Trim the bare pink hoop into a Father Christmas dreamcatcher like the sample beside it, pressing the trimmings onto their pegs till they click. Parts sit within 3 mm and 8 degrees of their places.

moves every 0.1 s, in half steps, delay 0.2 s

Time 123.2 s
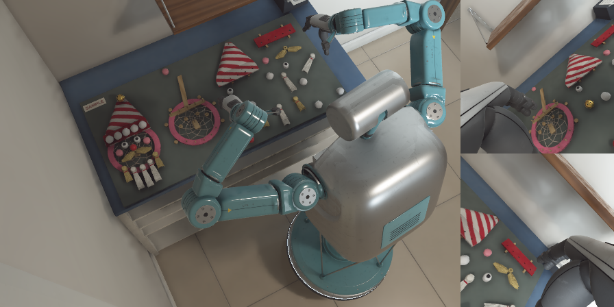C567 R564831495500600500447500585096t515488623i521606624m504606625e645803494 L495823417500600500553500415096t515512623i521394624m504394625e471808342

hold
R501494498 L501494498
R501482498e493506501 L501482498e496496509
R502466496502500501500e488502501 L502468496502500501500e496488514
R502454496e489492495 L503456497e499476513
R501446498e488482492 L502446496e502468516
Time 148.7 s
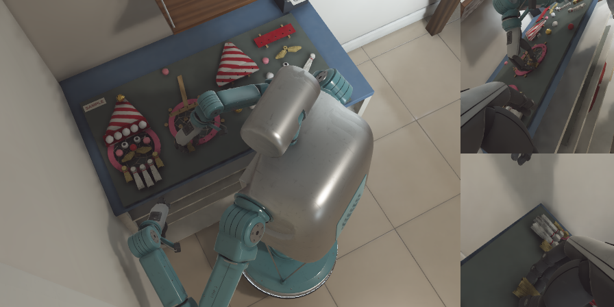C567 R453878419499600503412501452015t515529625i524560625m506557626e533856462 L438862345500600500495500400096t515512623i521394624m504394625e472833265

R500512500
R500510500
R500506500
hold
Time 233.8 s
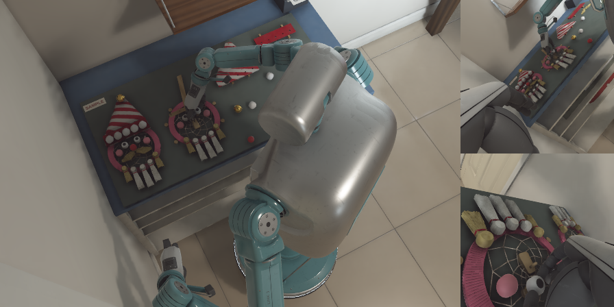C567 R459882455500600500442500418009t518529607i518563608m506544565e538815470 L456819304500600500529500404096t515512623i521394624m504394625e515810259

R497504501
R497508503t499503498
R497510501
R498510499
R498510499
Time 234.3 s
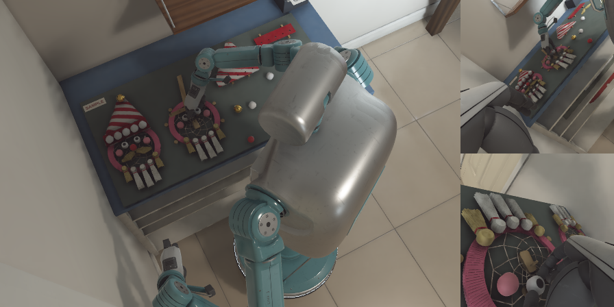C567 R459883456500600500442500418009t518530607i518563608m506544565e537816469 L456819304500600500529500404096t515512623i521394624m504394625e515810259

R500510500
hold
R500502500
hold
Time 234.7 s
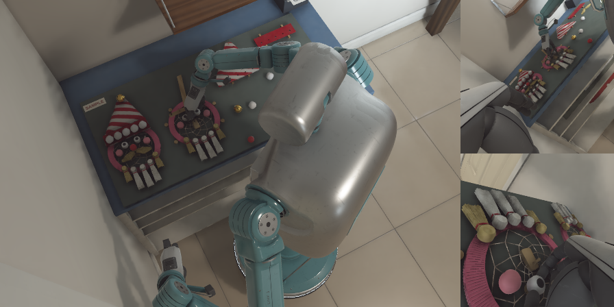C567 R458885456500600500442500418009t518530606i518563608m506544565e536816468 L456819304500600500529500404096t515512623i521394624m504394625e515810259

hold
Rt500501499i501498499
Rt500500501i500499500
Rt500499500i500501500
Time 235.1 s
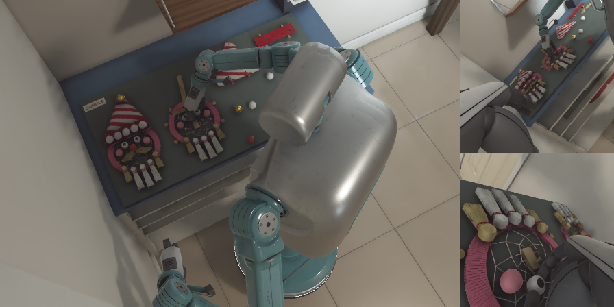C567 R458886456500600500442500418009t517530606i518563608m506544565e536816468 L456819304500600500529500404096t515512623i521394624m504394625e515810259

Rt500498500i500502500
Rt500497499
Rt499497500i499503500
Rt499494500i499506499m500499504
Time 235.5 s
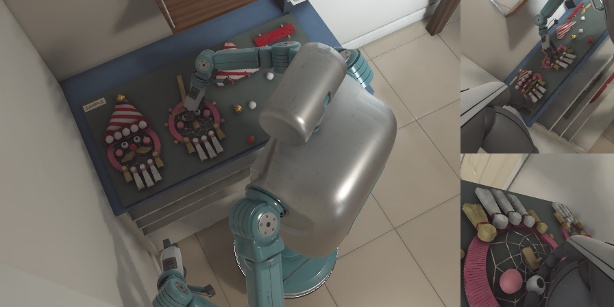C567 R458886456500600500442500418011t518529607i518565608m506544565e536816468 L456819304500600500529500404096t515512623i521394624m504394625e515810259

Rt499496500m500500506
Rm500500506
Ri500501500m500500505
R500492500m500500504
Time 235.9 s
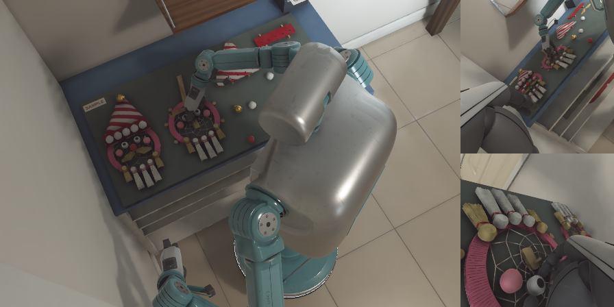C567 R458886456500600500442500418019t517523606i517570607m506543568e536816468 L456819304500600500529500404096t515512623i521394624m504394625e515810259

R500478500
R499462502
R500448500
R500448500e508480526
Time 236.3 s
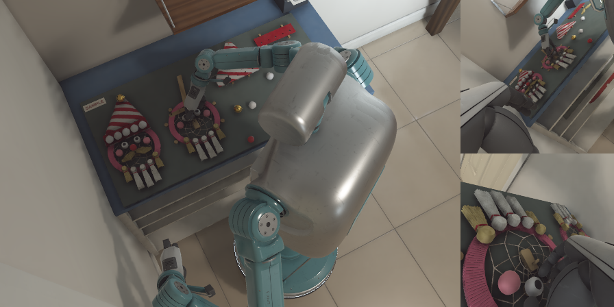C567 R458884456500600500442500418020t516523606i517571607m506544574e537816469 L456819304500600500529500404096t515512623i521394624m504394625e515810259

R500458500
R500474500
hold
hold
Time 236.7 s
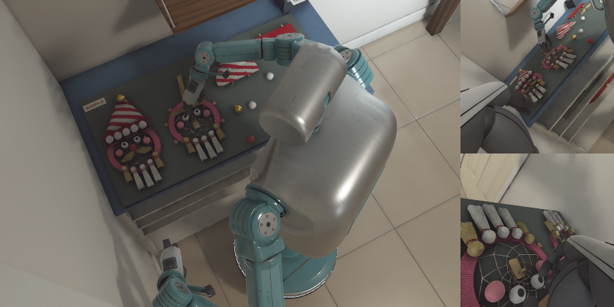C567 R458874456500600500442500418020t516523606i517571607m506544574e539812473 L456819304500600500529500404096t515512623i521394624m504394625e515810259

hold
R500500500t500499502i500503502m500500501
Rt501489510i499516507m499503512
Rt501471515i500537507m498527535
Rt500455506i503547499m498565537
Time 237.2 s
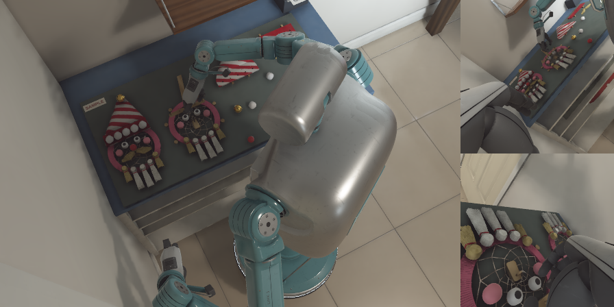C567 R458872456500600500442500418020t516522607i517572608m506544574e539812474 L456819304500600500529500404096t515512623i521394624m504394625e515810259

Rt496454490i505539492m499578519
Rt495470486i504522492m500555500
Rt499486490m500528493
Rm500511495
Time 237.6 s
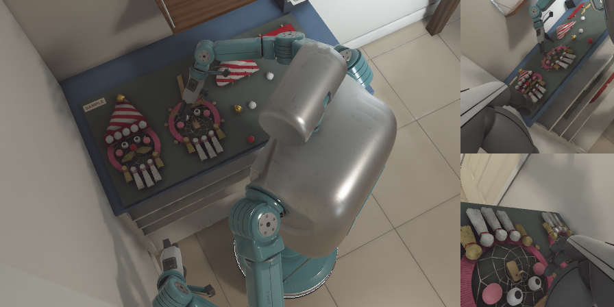C567 R458872456500600500442500418096t516479617i519621611m504602616e539812474 L456819304500600500529500404096t515512623i521394624m504394625e515810259

Rt502497497
R504494506500502500500t501507506i501495505m500494505
R509486515500504500500t500513510i501489509m500488510
R520486533502510501500t500511509i500487510m500488510
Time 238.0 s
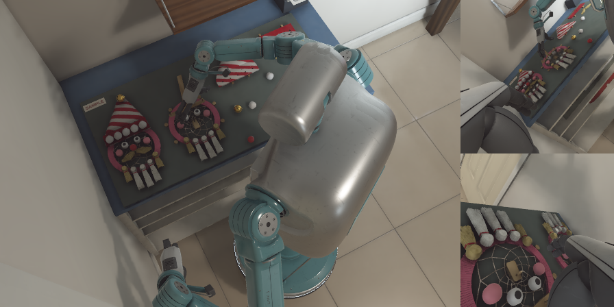C567 R458872456500600500442500418096t515464607i521629607m504630608e539812474 L456819304500600500529500404096t515512623i521394624m504394625e515810259

R534496557501520503500t500508505
R547504578501526503500t500505503i500494504m500494504
R551506586503530503500t500504502
R552506589503530503500t500497499i500498501m500498501
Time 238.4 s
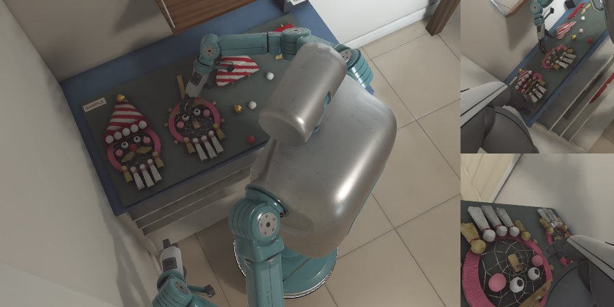C567 R462870462499600501436500423096t515476617i521617617m504618619e546811478 L456819304500600500529500404096t515512623i521394624m504394625e515810259

R554506590503530503500t500494496m500499500
R554504590503530503500t500498499
R552502589505530504500t500503500i500499500m500499500
R552502589505530502500t500507503i500497501m500498501
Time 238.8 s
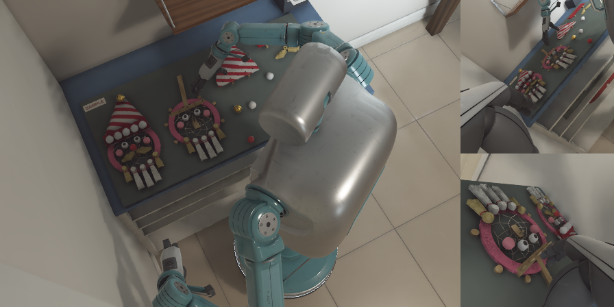C567 R473871481497600503421500439096t515476617i521614619m504614621e560811483 L456819304500600500529500404096t515512623i521394624m504394625e515810259

R552502589504530502500t500503501i500500501m500501500e550478516
R551502586504530502500i500500501m500499500
R548500580504528502500t500499500i500501500m500501500
R538506563504522502500
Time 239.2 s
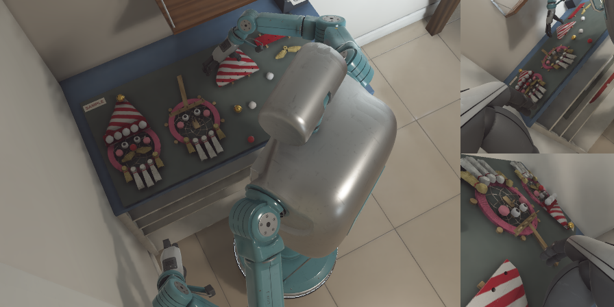C567 R484872500496600507410499457096t515481619i521612620m504613621e572808487 L456819304500600500529500404096t515512623i521394624m504394625e515810259

R523516537502512501500m500501500
R511518516502506501500
R502510505
hold
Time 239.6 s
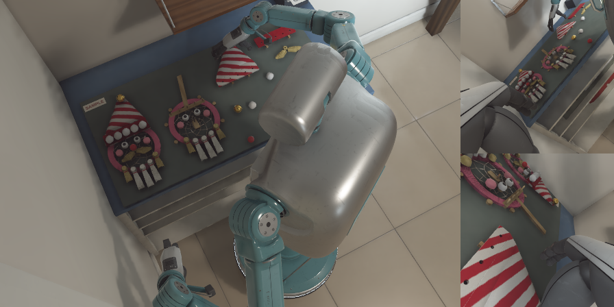C567 R492873513496600509404499472096t515480619i521613620m504614621e577806487 L456819304500600500529500404096t515512623i521394624m504394625e515810259

hold
hold
hold
R498518499
R498534499500498500500
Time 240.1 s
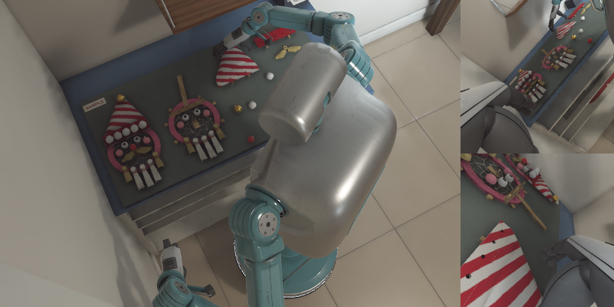C567 R493875514496599510404499473096t515480619i521613620m504614621e578806487 L456819304500600500529500404096t515512623i521394624m504394625e515810259

R498540499
R497534501
R498522499
hold
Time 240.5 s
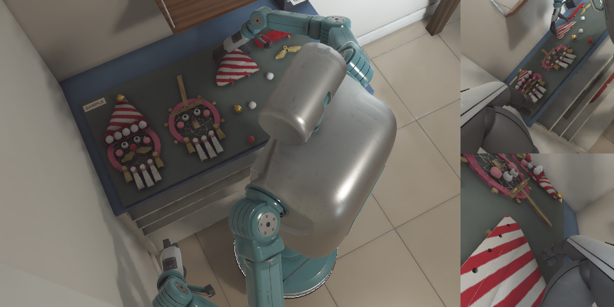C567 R492881514496599510404499472096t515480619i521613620m504614621e575809486 L456819304500600500529500404096t515512623i521394624m504394625e515810259

hold
hold
Rt500505503i500494503m500495503
hold
Rt500506503i500494503m500494503
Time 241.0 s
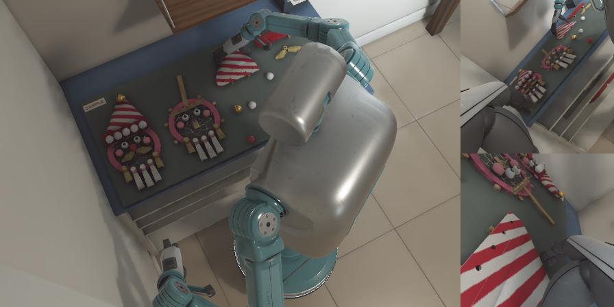C567 R492883514496599510404499472096t515480619i521613620m504614621e574810485 L456819304500600500529500404096t515512623i521394624m504394625e515810259

Ri500498501m500494502
Rt501500500i500501500m500495501
Rm500495500
Rm500495500
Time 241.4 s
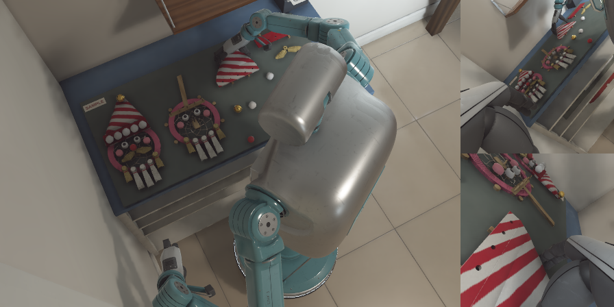C567 R492883514496599510404499472096t515484621i521609623m504606625e574810485 L456819304500600500529500404096t515512623i521394624m504394625e515810259

Ri500499500m500494500
Rm500494501
Rm500494500
Rt499504501i500498501m500499500
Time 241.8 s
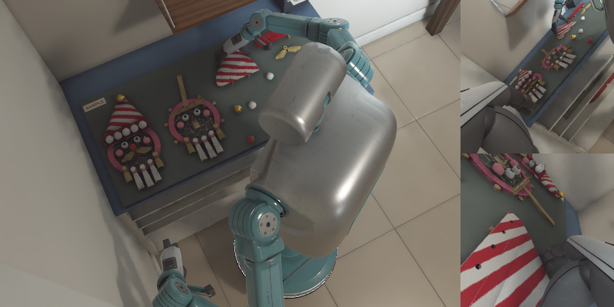C567 R492883514496599510404499472096t516483621i521609623m504600625e574810485 L456819304500600500529500404096t515512623i521394624m504394625e515810259

Rt499508503i500495502
Rt499511503i500494502m500499500
Rt500509503m500497501
Ri500495502m500496501
R500502500t501508502m500496500
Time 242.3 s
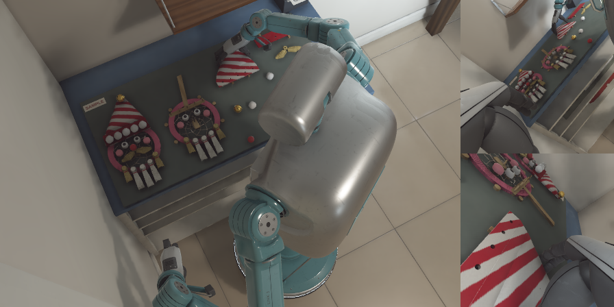C567 R492883514496599510404499472096t515485622i521607623m504599625e574810485 L456819304500600500529500404096t515512623i521394624m504394625e515810259

hold
hold
hold
R500490500
R500478500
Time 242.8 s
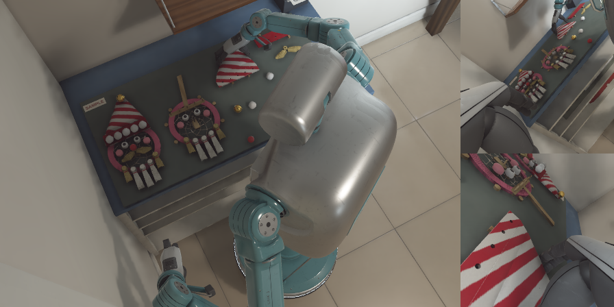C567 R492882514496599510404499472096t515486622i521608623m504599625e574810485 L456819304500600500529500404096t515512623i521394624m504394625e515810259

R500464500
R500460500
R499464502
R499474502
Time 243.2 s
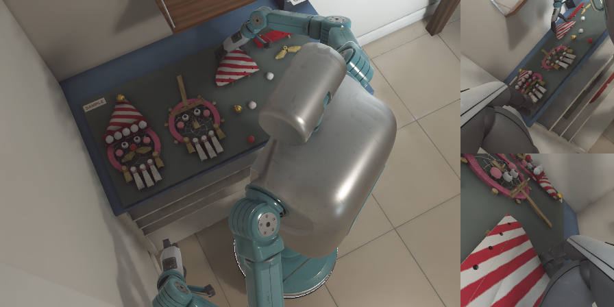C567 R492879514496599510404499472096t516487622i521608623m504599625e576808486 L456819304500600500529500404096t515512623i521394624m504394625e515810259

R500486500
R500494500
hold
hold
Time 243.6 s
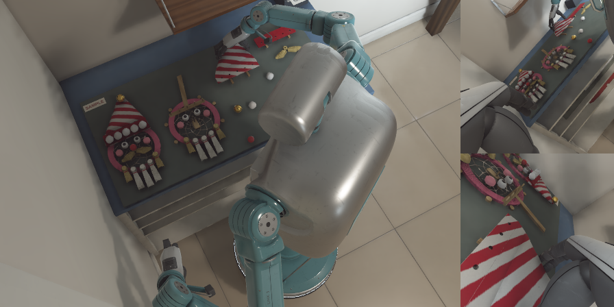C567 R492873514496599510404499472096t516487622i521608623m504599625e577806487 L456819304500600500529500404096t515512623i521394624m504394625e515810259

Rt500505501i500493502m500495500
R493498495
R480496487498500499500
R462496472
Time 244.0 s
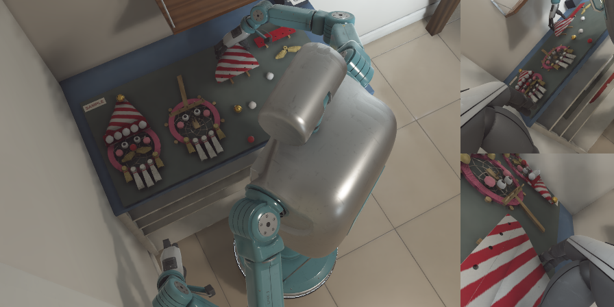C567 R492873514496599510404499472096t516487622i521608623m504599625e577806487 L456819304500600500529500404096t515512623i521394624m504394625e515810259

R442500459496500498500
R425502447496498498500
R419504442496498498500
R415502440496500498500e428508485
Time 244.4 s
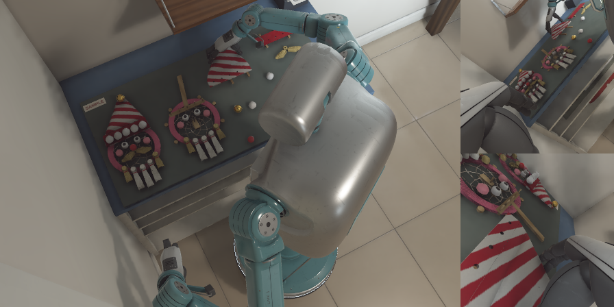C567 R483872507497600508404499472096t516487622i521608623m504599625e572807487 L456819304500600500529500404096t515512623i521394624m504394625e515810259

R415500440495500498500
R415498440495500498500t498504501
R416498439
R419494442496498500500
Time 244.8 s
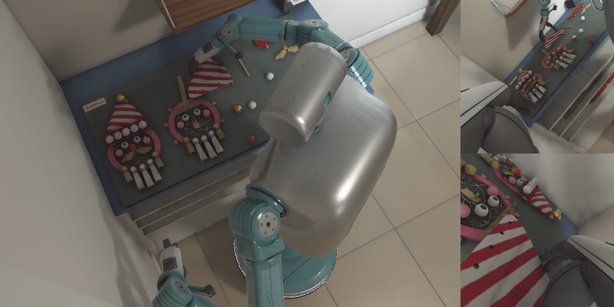C567 R465873495499600504404500472096t516487622i521608623m504599625e557810483 L456819304500600500529500404096t515512623i521394624m504394625e515810259

R425494447496498500500
R440500458496500498500
R464512473
R483516488t501507502i500495502m500497501
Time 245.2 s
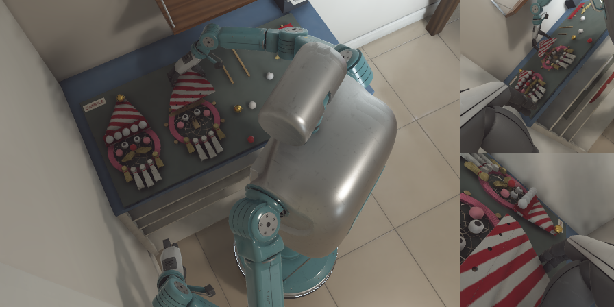C567 R449872483499600501404500471096t515485622i521607624m504598625e541810477 L456819304500600500529500404096t515512623i521394624m504394625e515810259

R495510498
R498502499
hold
hold
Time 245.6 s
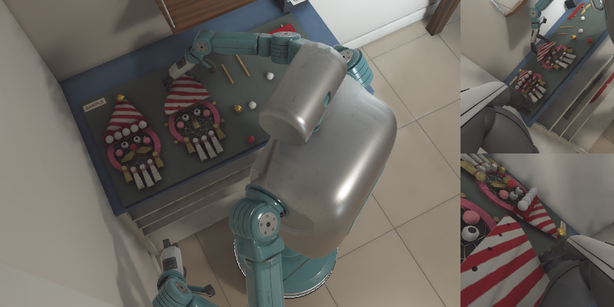C567 R445874480500600501404500471096t515485622i521607624m504598626e535810473 L456819304500600500529500404096t515512623i521394624m504394625e515810259

R499510502499500502500
R497520501
R496522498499500502500
R498520499
hold
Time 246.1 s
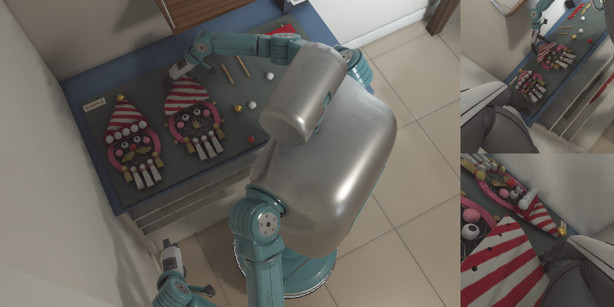C567 R445876480499600500404499471096t516485622i521607624m504598626e534811472 L456819304500600500529500404096t515512623i521394624m504394625e515810259

hold
hold
hold
R500504500
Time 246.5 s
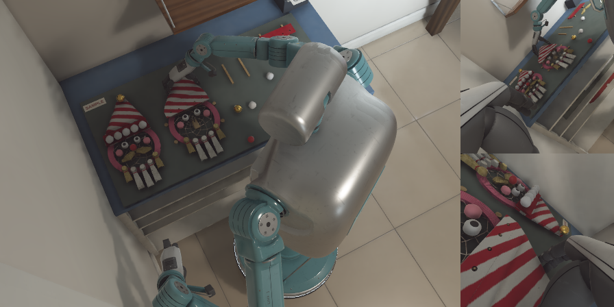C567 R445879480498600500404499471096t516485622i521607624m504598626e533811470 L456819304500600500529500404096t515512623i521394624m504394625e515810259

R500510500
R500514500
R500516500
R500516500
hold
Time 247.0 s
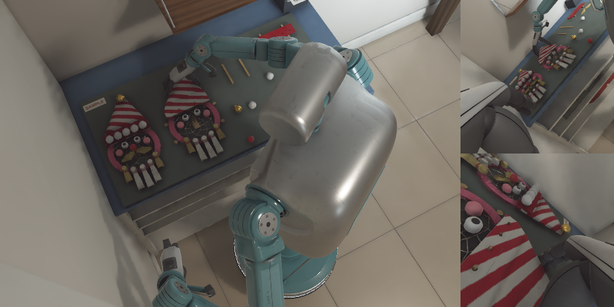C567 R445881480498600500404499471096t516485622i521607624m504598626e532812469 L456819304500600500529500404096t515512623i521394624m504394625e515810259

hold
R500502500
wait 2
Rt500503501i500498501m500498500
Rt501500500i500499500m500499500
Rt500499500i500501500m500501500
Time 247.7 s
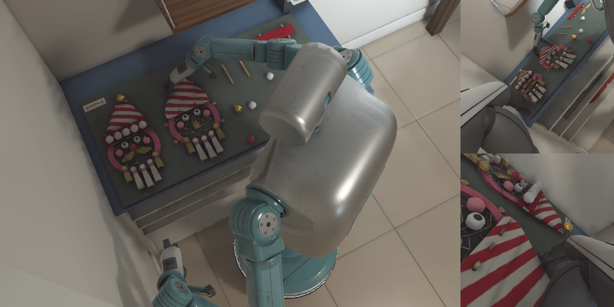C567 R445882480498600500404499471096t516485622i521607624m504598626e531812468 L456819304500600500529500404096t515512623i521394624m504394625e515810259

Rt500499500i500502499m500502500
Rt500499500i500503498m500503500
Rt500499499i500505497m500504500
Rt500495497i500513492m500511497
Ri500514489m500513495
R500500500t499498498i500511491m500510496
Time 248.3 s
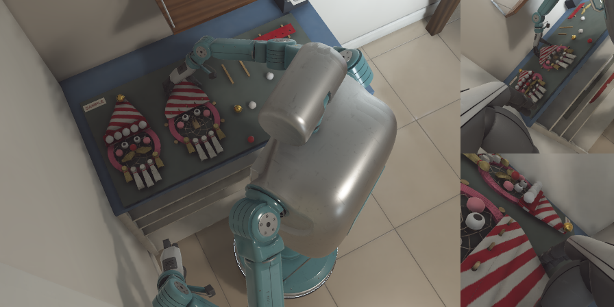C567 R445883480498600500404498471096t516481620i521608623m504602626e531812468 L456819304500600500529500404096t515512623i521394624m504394625e515810259

Ri500501498
Rt500501500i500497502
Rt500501500i500494505
Rt500501500
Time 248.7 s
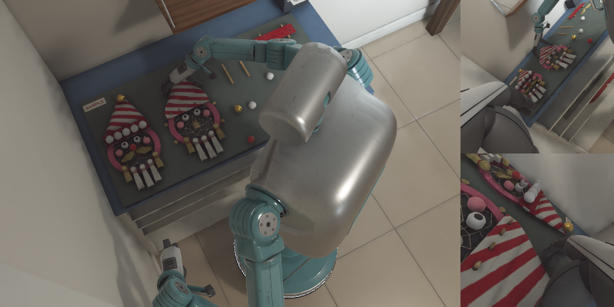C567 R445883480498600500404499471096t515479619i521619616m504614621e531812468 L456819304500600500529500404096t515512623i521394624m504394625e515810259

hold
R500494500
R500482500
R500470500
